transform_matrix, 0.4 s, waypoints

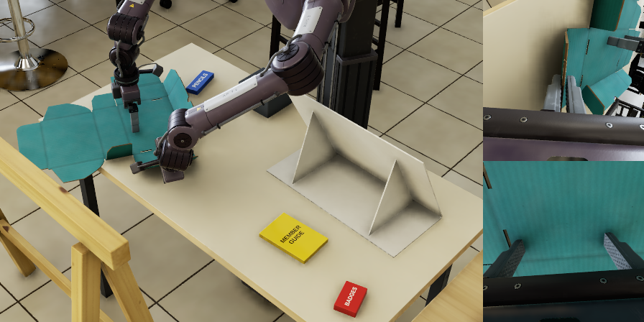R 549 -10 15, 1 0 -100, -1 100 0, 109. L 511 266 53, 0 -72 -69, 1 -69 72, 7. Base. Camera 747 1657 1240, -23 -73 -65, -95 30 0
right matrix: -1.000 -0.006 0.012 0.549 -0.006 1.000 -0.001 -0.010 -0.012 -0.001 -1.000 0.015; gripper: 0.109
left matrix: 1.000 0.006 0.003 0.511 0.006 -0.695 -0.719 0.266 -0.002 0.719 -0.695 0.053; gripper: 0.007
base: 0.000 0.000 0.000

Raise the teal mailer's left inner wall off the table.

right matrix: -1.000 -0.008 -0.004 0.542 -0.008 1.000 -0.018 -0.010 0.004 -0.018 -1.000 0.000; gripper: 0.110
left matrix: 1.000 0.008 0.001 0.513 0.007 -0.822 -0.570 0.242 -0.004 0.570 -0.822 0.083; gripper: 0.008
